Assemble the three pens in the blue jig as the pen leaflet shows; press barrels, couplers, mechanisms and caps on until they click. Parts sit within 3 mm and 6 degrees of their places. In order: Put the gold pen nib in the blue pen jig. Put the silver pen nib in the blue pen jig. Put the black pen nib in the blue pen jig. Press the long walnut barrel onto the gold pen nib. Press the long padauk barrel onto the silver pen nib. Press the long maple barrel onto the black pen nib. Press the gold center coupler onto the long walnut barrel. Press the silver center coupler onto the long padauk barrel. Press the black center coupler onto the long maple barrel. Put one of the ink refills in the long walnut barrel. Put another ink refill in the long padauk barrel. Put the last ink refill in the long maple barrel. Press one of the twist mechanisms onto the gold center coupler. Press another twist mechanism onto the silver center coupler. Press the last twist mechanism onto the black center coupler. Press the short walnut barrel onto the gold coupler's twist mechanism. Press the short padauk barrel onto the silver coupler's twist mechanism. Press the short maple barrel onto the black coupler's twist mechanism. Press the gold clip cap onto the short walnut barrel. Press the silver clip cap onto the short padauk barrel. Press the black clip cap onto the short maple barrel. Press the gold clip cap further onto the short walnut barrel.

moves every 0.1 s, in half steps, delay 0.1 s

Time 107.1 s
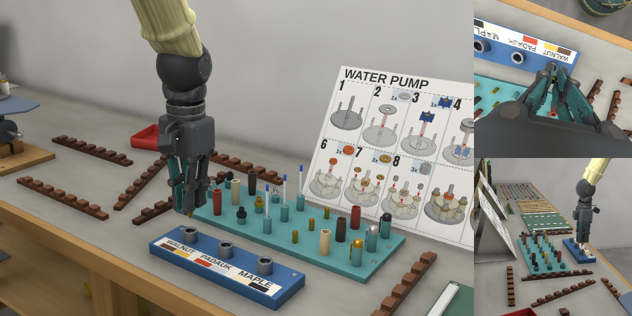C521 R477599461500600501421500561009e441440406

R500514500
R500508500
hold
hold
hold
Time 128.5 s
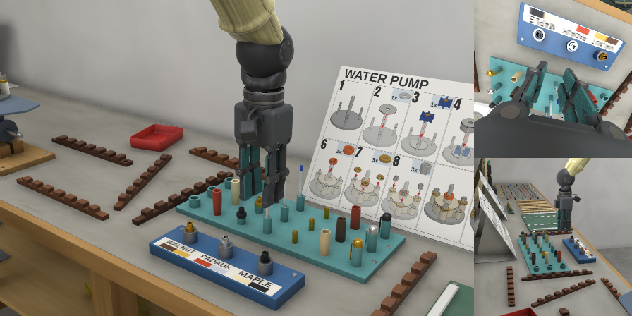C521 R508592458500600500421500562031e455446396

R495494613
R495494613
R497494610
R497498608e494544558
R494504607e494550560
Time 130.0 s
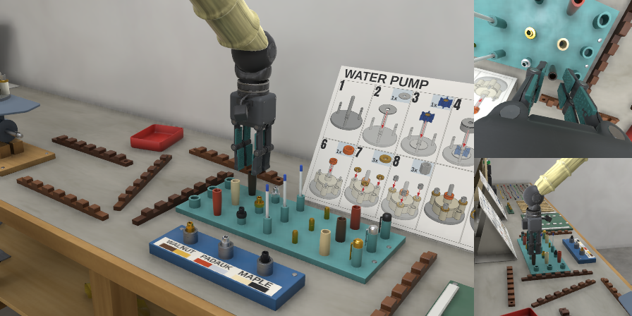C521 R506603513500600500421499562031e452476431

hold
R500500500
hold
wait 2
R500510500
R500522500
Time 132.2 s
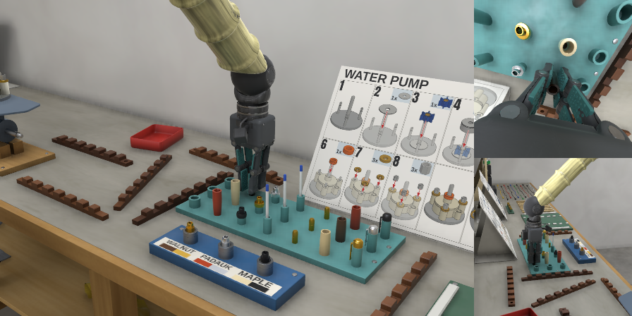C521 R506614513500600500421500562013e453482434

R500482500
R498474500
R498466496
R495460490
R487454477
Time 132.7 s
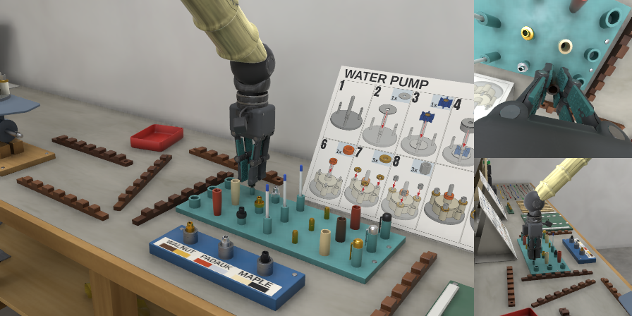C521 R505607513500600500421500562013e452479433

R475452457
R464460436
R457470422
R453482415
R453490411
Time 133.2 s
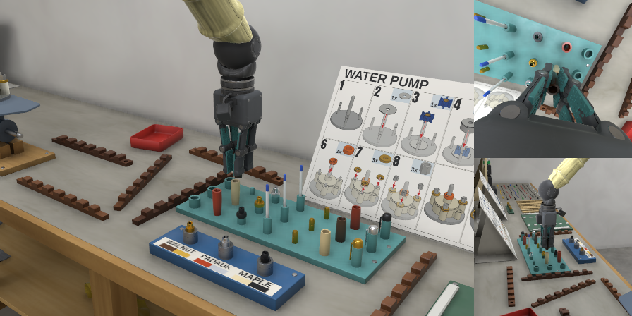C521 R498598500501600501421500561013e448461424

R452494409
R453494411
R453494415
R455496419
R460500428
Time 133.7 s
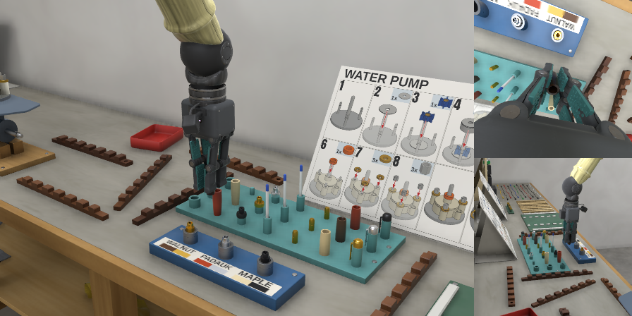C521 R485596476501600501421500561013e443446412

R466504440
R475508455
R482514469
R491518485
R498518496
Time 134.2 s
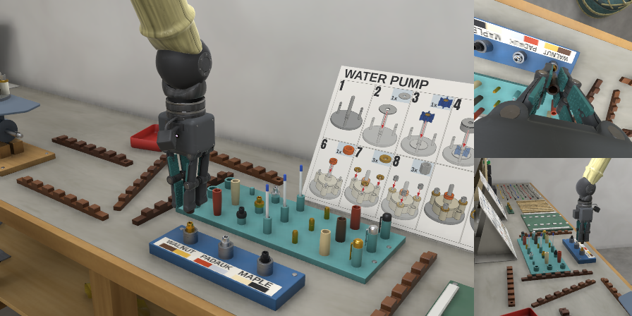C521 R477598461501600501421500562013e440440406

R500514500
R500508500
R500504500
hold
hold
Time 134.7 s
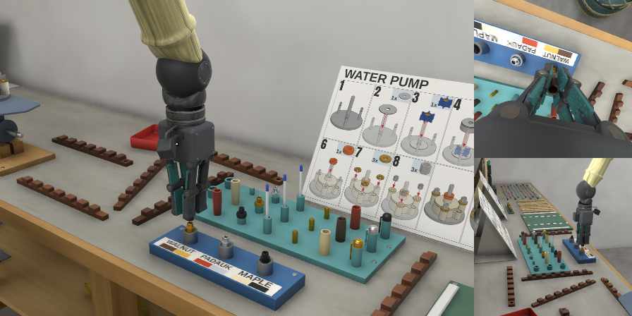C521 R477601461500600500421500562013e441441408

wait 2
R498504500
R500508500
R500510500
R500512500
R498514498
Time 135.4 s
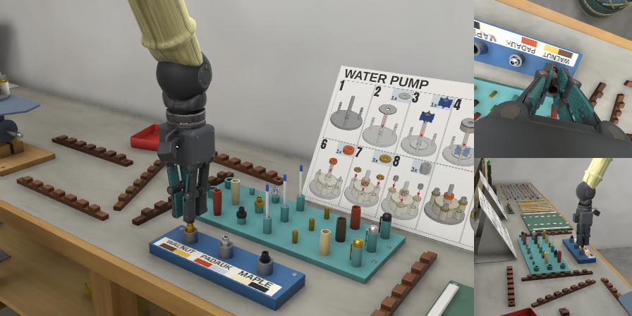C521 R477603461500600500421500562013e442442409

R498516498
R500518498
R502522498
R500522498
R500518498
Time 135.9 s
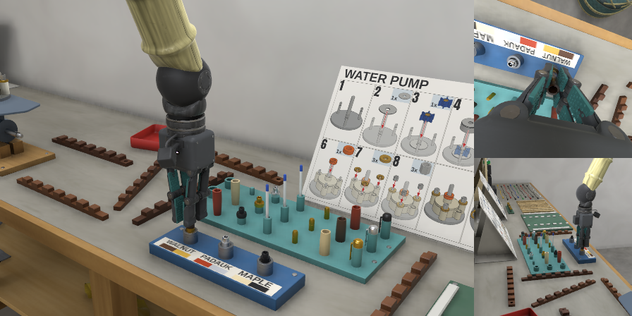C521 R477605460501600500421500562013e443444410

hold
hold
R500510500
R498504500
R498502500
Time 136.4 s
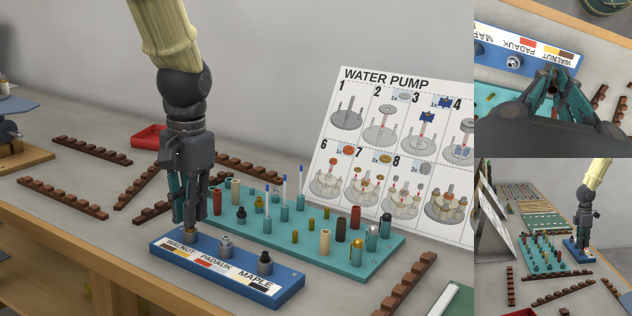C521 R477605460501600501421500562013e443444410

R498500500500500500510
R498500500500500500506
hold
hold
R500498500
R500494500
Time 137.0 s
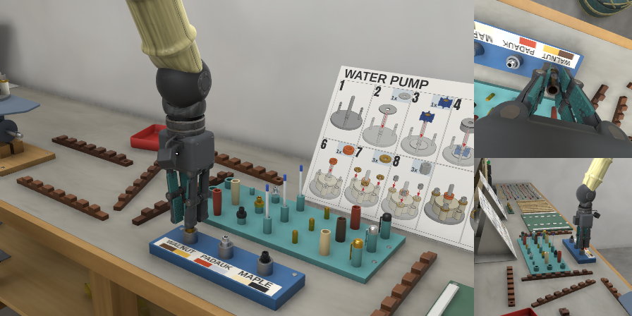C521 R477605460501600500421500562019e442444410

R500490500
R498480500e501488484
R498470500e497482478
R500458500e488476475
R500450504500500500513e484474475
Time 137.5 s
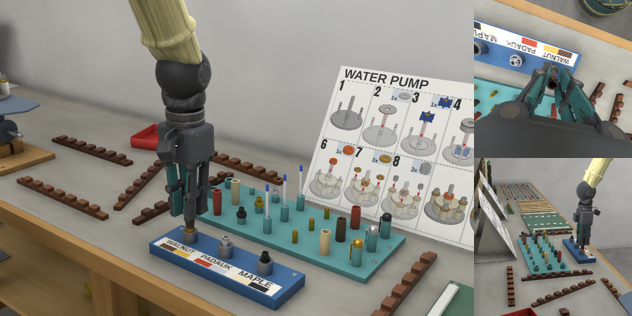C521 R477601460501600500421500562019e442441407

R505462514e489484487
R510480527e496500504
R517498549e505518522
R524506567e510530535
R529512578
